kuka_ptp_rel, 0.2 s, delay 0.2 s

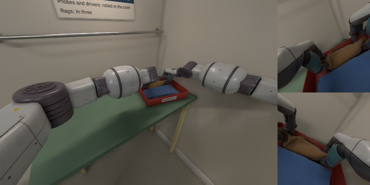R joints 114 64 -81 85 64 -33 31, 946 -463 39, 33 10 -94, 94 3 34, 3, tips 21 42 152, 24 76 154, 9 56 78. L joints 122 -1 -93 70 30 -68 86, 937 -283 42, 35 -9 -93, -94 0 -35, 4, tips 23 -47 153, 30 -70 155, 5 -71 154. Torso joints 269. Base. Head -17 33. Camera 266 -26 437, 80 -25 -54, -29 -96 0

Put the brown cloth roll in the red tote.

R: PTP_REL {A1 0.24, A2 -0.06, A3 -0.08, A4 -0.14, A5 0.85, A6 -0.71, A7 -0.69}
R: GRIP(22.5)
R: SET_thumb({thumb_x -0.7, thumb_y -10.4, thumb_z 0.8})
R: SET_index({index_x -1.9, index_y 10.6, index_z 0.2})
R: SET_middle({middle_x -0.5, middle_y -0.1, middle_z 3.0})
L: PTP_REL {A1 0.03, A2 0.01, A3 0.35, A4 -0.18, A5 1.04, A6 -0.14, A7 -0.72}
L: GRIP(19.6)
L: SET_thumb({thumb_x -0.3, thumb_y 7.1, thumb_z 0.5})
L: SET_index({index_x 0.1, index_y -6.0, index_z 0.4})
L: SET_middle({middle_x 0.1, middle_y -5.1, middle_z 0.4})
